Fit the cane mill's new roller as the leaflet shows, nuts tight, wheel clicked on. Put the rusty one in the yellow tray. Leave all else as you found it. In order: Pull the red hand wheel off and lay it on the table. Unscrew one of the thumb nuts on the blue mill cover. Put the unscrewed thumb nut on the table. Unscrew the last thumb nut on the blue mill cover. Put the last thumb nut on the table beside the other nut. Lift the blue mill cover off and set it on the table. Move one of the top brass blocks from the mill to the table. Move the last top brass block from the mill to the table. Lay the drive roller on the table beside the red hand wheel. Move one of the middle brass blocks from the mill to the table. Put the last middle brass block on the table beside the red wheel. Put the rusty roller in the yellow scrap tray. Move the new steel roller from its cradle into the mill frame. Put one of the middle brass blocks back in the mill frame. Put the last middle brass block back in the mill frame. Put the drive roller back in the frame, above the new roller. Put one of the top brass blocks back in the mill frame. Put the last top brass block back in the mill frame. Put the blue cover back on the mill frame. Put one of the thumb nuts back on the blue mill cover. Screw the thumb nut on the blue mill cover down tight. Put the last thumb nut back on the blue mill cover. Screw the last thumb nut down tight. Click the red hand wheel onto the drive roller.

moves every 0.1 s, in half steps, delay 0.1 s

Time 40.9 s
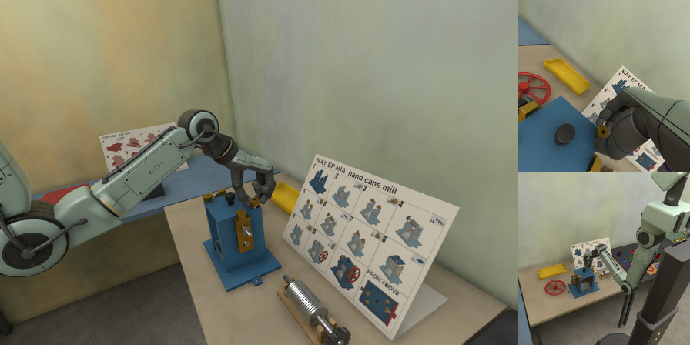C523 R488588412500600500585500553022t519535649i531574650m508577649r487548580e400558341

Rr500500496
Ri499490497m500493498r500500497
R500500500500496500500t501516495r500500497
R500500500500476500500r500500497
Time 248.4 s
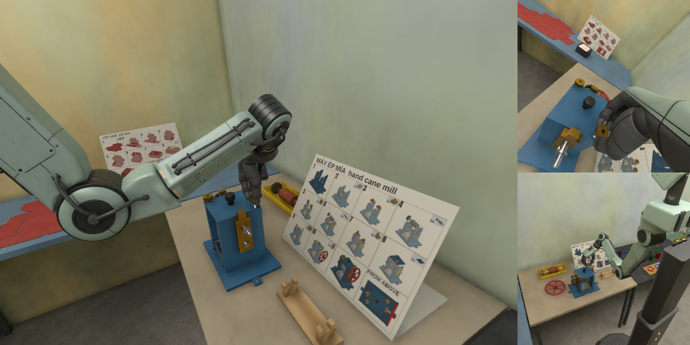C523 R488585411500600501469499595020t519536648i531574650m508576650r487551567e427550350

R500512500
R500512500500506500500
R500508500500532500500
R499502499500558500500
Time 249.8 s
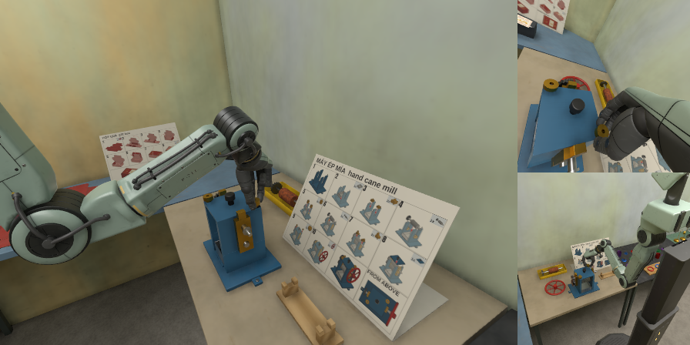C523 R488588411500600502524498597023t519535648i531576650m508577650r487551567e411555344

Rt500499500i500501500m500501500
Ri500501500m500501500
Rt500495500i500505500m500505500r500500501
Rt500493500i499510499m500509499r500498506
Ri499510499m500506499
Ri499504500m500503500r500499506
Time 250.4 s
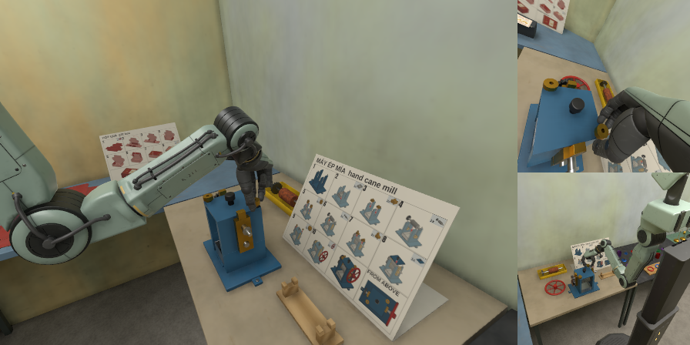C523 R488588411500600502524499597036t519529648i531584649m508584649r487550571e411555344

Ri500500501r500499507
hold
R494500511r500499504
R484500529497500500500r500500502
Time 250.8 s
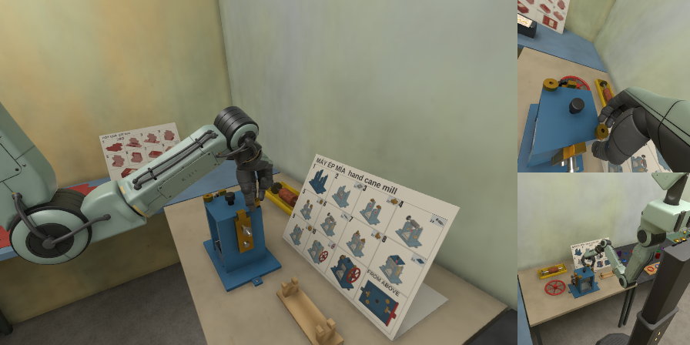C523 R488588411500600502524499597039t519528648i531586650m508586650r487548578e411555344

R485500539
R495500538
R505500534
R514500528t499507500
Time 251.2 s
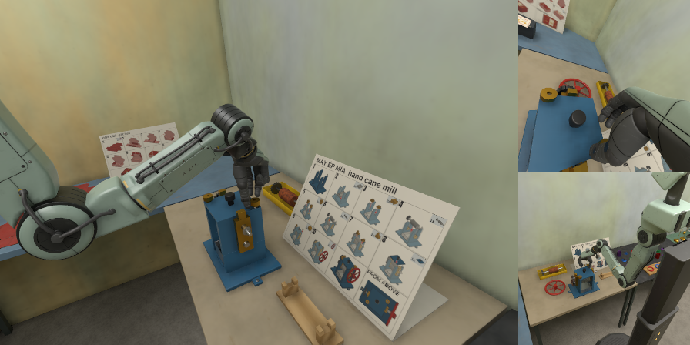C523 R485588419500600500524500597045t521521649i531585650m508586650r487548580e412555346

R524500522t497508499
R531500512t495507499
R534500501t491508499
R537500489t488505499
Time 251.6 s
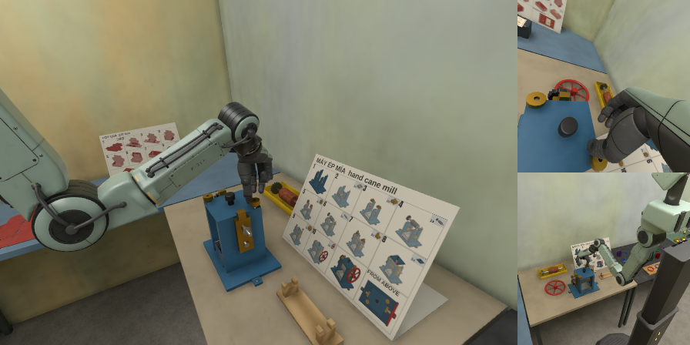C523 R489588423499600500524500597036t528530648i531585650m508586650r487548580e416554349

R527502476t488498500
R516504468t491493501
R502502467t495490501
R488502470t498489501
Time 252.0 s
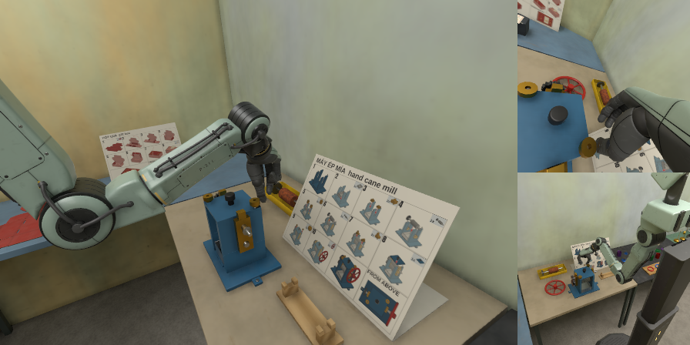C523 R494588419500600500524500597031t514535647i531585650m508586650r487548580e418553349

R479502478t502491501
R475500488t504494501
R472500500t507496501
R473502510t508499501
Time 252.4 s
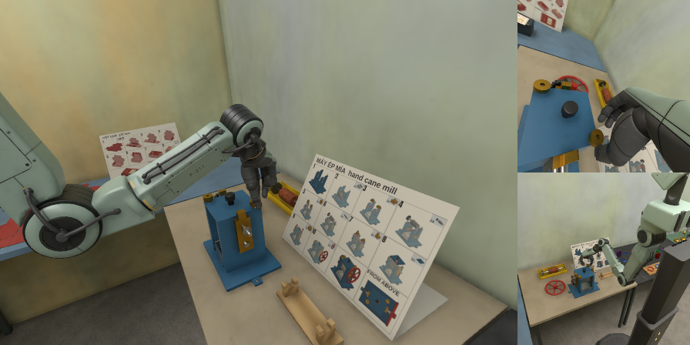C523 R490588415500600500524500597043t512523648i531585650m508586650r487548580e414554346

R477500519t508502500
R485500528t507505500
R500500531t505508500
R512500530t503510499
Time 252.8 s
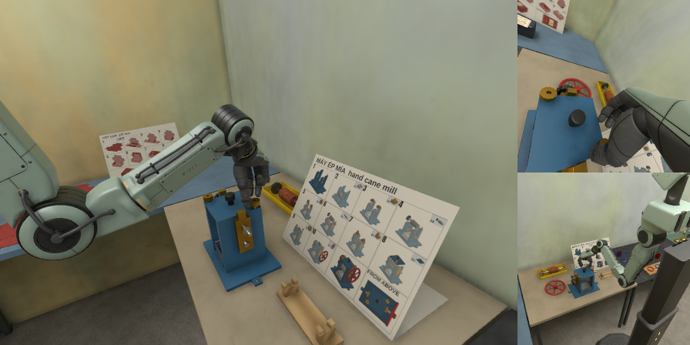C523 R485588419500600500524500597048t521519649i531585650m508586650r487548580e412555346

R522500523t500511499
R530500513t496510499
R534498501t492508499
R534500489t490503499
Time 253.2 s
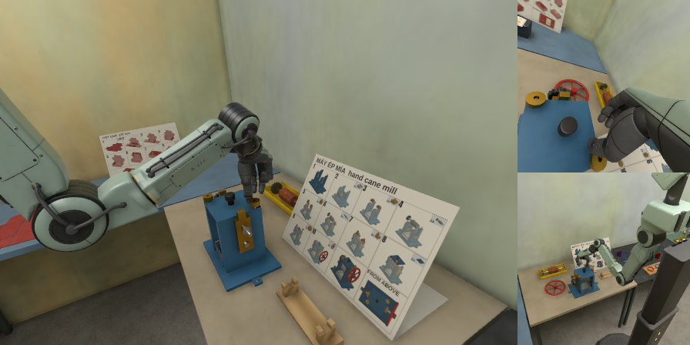C523 R489588423499600500524500597035t529532648i531585650m508586650r487548580e416554349

R526502478t488497500
R517502469t490492501
R503502466t493488502
R489504469t497487502
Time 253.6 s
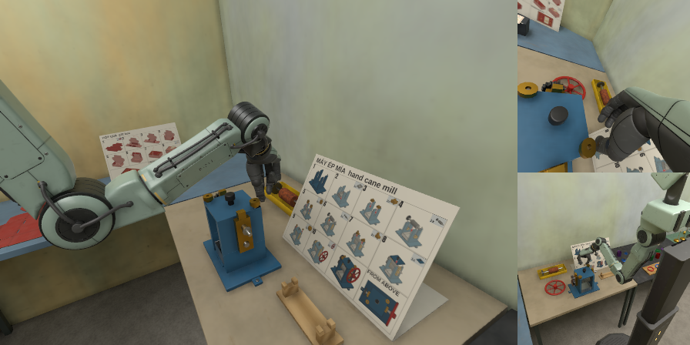C523 R494588419500600500524500597029t516537647i531585650m508586650r487548580e418553349

R479502478t501488502
R472502488t503490501
R472502500t506494501
R473502510t508498501
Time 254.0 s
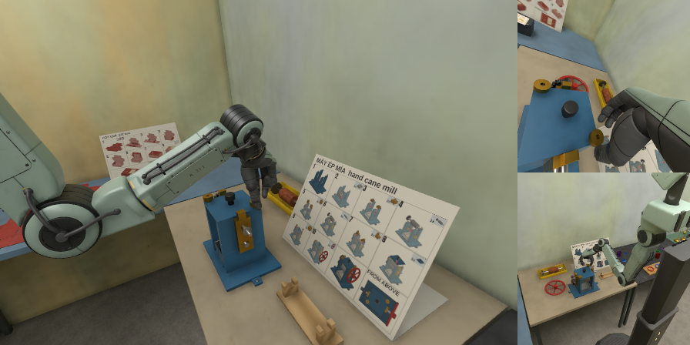C523 R490588415500600500524500597045t513522648i531585650m508586650r487548580e414554346

R480500520t506502500
R488500525t505505500
R500500528t504508500
R511500528t501509499
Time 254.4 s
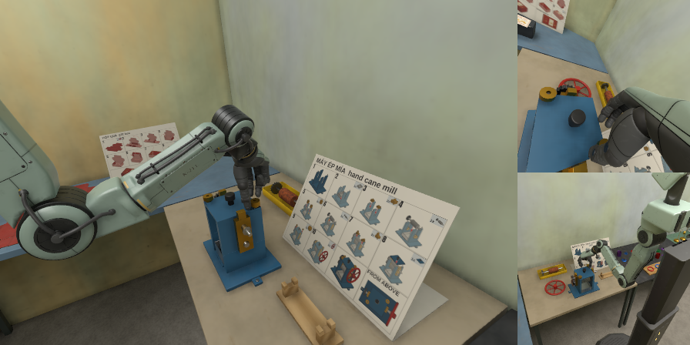C523 R486588419500600500524500597048t522519649i531585650m508586650r487548580e412555346

R522498523t499511499
R530498513t496511499
R534500501t492509499
R534500489t489504499
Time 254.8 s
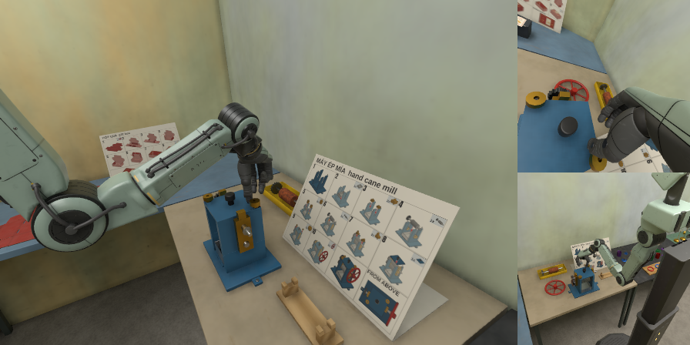C523 R489588423500600500524500597036t529531648i531585650m508586650r487548580e415554349

R529502478t488498500
R519504468t490493500
R502504467t493490501
R488502470t497488502
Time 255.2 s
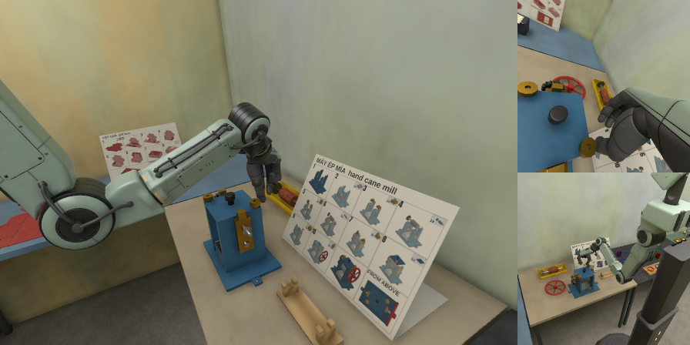C523 R494588419500600500524500597030t515536647i531585650m508586650r487548580e418553349

R478502477t501489502
R472502485t504491502
R470502498t506494501
R473500510t508498501
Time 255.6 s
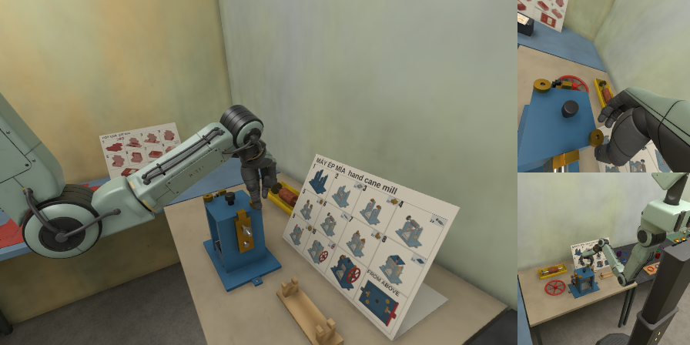C523 R490588415500600500524499597044t512523649i531585650m508586650r487548580e414554346

R480500520t508502500
R487500527t506505500
R498502530t504508500
R511500528t502510499
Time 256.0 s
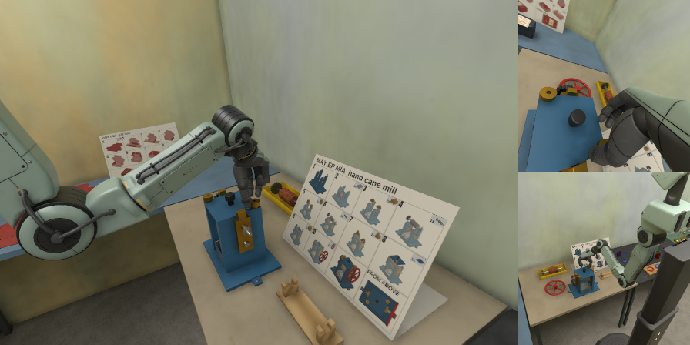C523 R485589419500600500524500597049t521518649i531585650m508586650r487548580e412555346

R524500522t500511499
R530500513t496511498
R534500501t492509499
R534500489t489504499
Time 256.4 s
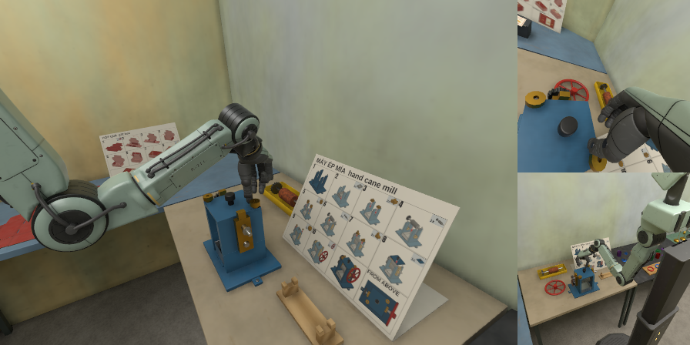C523 R489588423499600500524500597035t528531648i531585650m508586650r487548580e415554349

R526502478t489498500
R515502469t491493501
R503502466t494490502
R489502469t497487502
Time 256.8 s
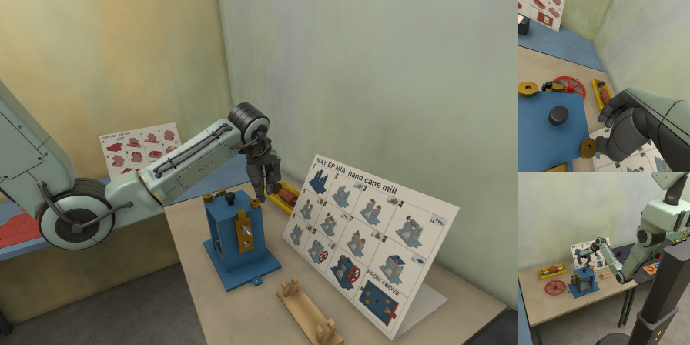C523 R494588419500600500524500597029t516537647i531585650m508586650r487548580e418553349

R476504470t501487502
R467504468t503490501
R469502474t506494501
Rt505500500
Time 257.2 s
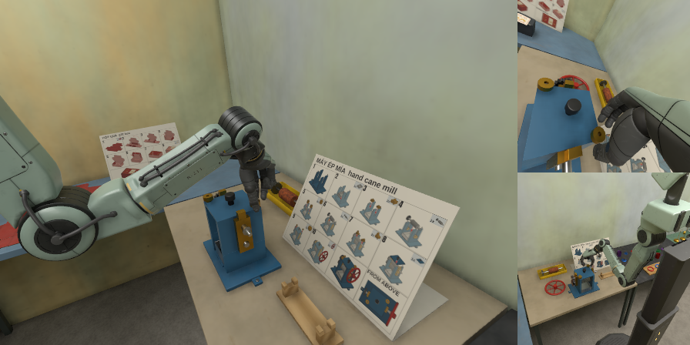C523 R489589412500600501524499597043t515523649i531585650m508586650r487548580e413555345

Rt503503500
R503500500t502504500
hold
R496500507
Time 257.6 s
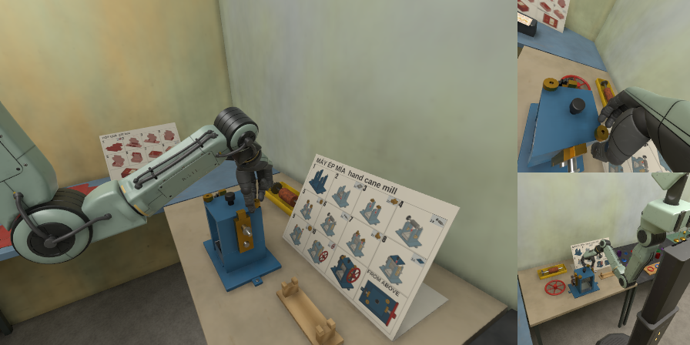C523 R488589412500600500524500597041t519526649i531585650m508586650r487548580e411555344

R487502524
R487502535497502500500
R495500538
R507500535500500500500t500504499
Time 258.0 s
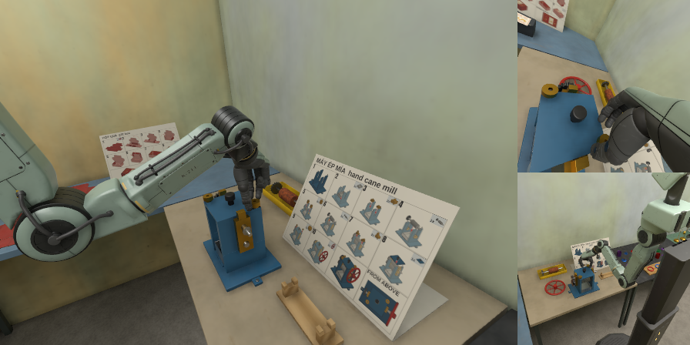C523 R486589417500600499525501597045t520522649i531585650m508586650r487548580e411555346

R515500530t499508499
R522500523t496511499
R531500515t493511499
R535500502t491509498
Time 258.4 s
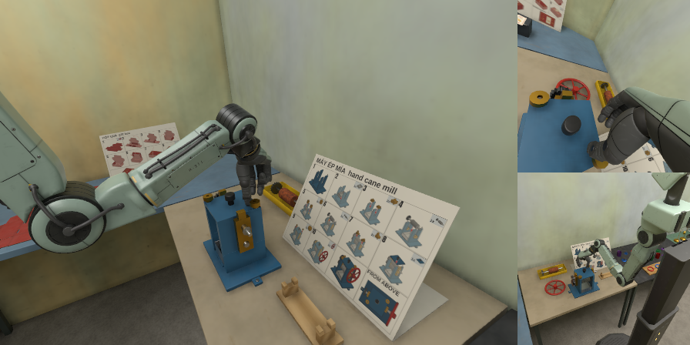C523 R488589422499600499525501597043t528524649i531585650m508586650r487548580e415554349

R537500489t487507498
R527500476t488499499
R515502469t492494501
R500500469t496492502
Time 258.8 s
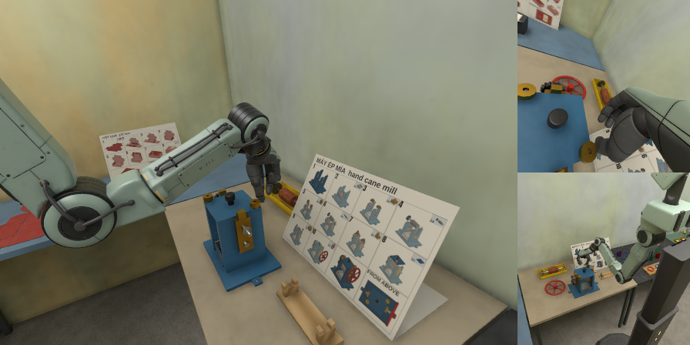C523 R494589420499600499525501597030t516536646i531585650m508586650r487548580e419553350

R489498474t501493502
R478500474t504494501
R468502470t506495501
R473500476t507497500
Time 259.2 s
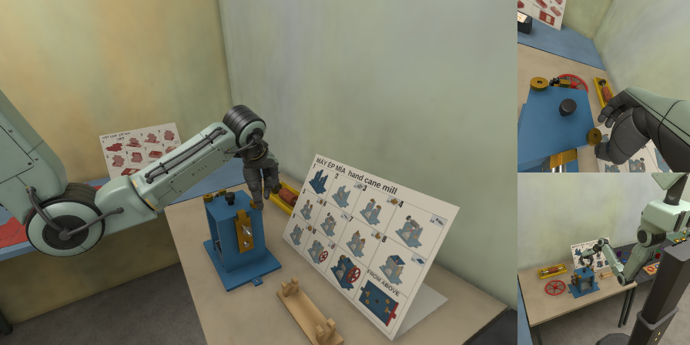C523 R491589414500600499525501597040t514527648i531585650m508586650r487548580e415554347

R486500488t504500500
Rt502501500
Rt500502500
hold
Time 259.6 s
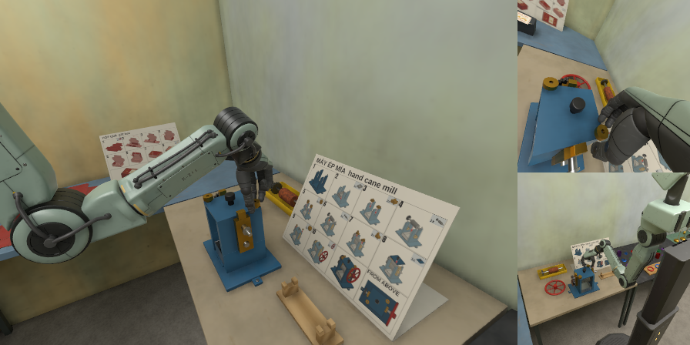C523 R488589411500600499525501597041t520526649i531585650m508586650r487548580e411555345

hold
R488500517
R481498532501498499500
R487500538
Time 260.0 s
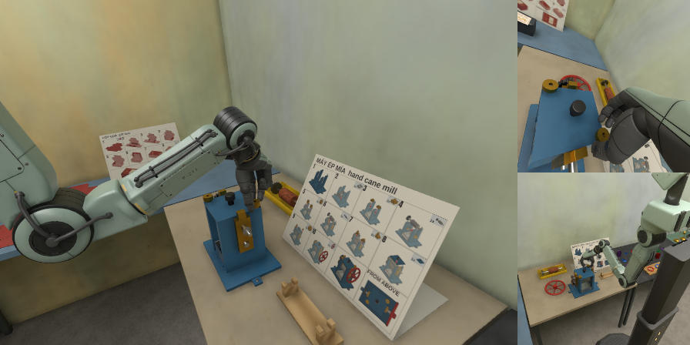C523 R487589414500600499524501597040t519527649i531585650m508585650r487548580e411555345

R499500537
R508500534t500505499
R514500531t498508499
R510500527t496509499
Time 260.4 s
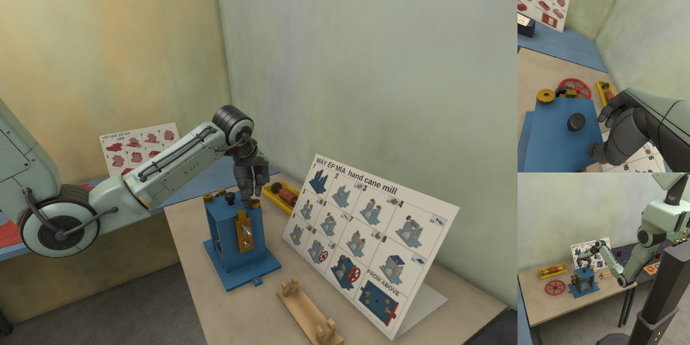C523 R486589421500600499524501597045t523522649i531585650m508585650r487548580e413555347

R500498517t494508499
R486498491
R476498470t499500500
R484500457t501497500
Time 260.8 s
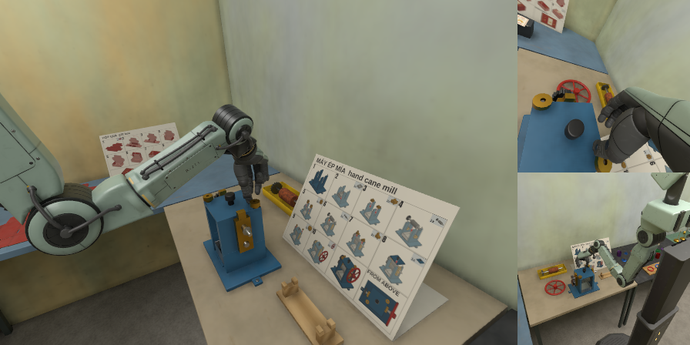C523 R485589422500600500524500597036t518531648i531585650m508585650r487548580e413554348

R502500453
R522500459
R533502468
R523502483
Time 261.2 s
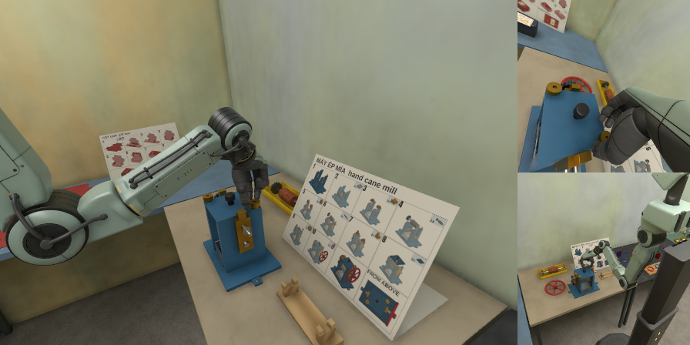C523 R486589413501600500524500597039t519528648i531585650m508585650r487548580e410555344

R507498493
R499498499
hold
hold
